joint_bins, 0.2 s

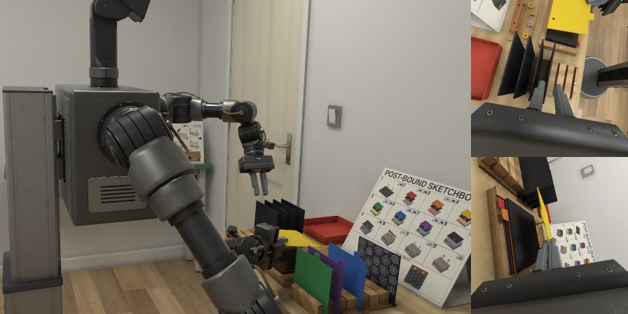R joints 28 32 -82 119 45 -32 -64, 510 -57 96, 86 49 -14, 16 0 99, 1. L joints 90 40 -90 78 -72 24 42, 595 238 159, -3 -50 -87, -100 2 2, 20. Torso joints 737. Base. Camera -143 -1144 544, 41 89 -17, 91 -41 3

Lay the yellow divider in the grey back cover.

127 128 128 125 129 133 127 0 122 127 127 126 133 125 126 46 128 128 128 128
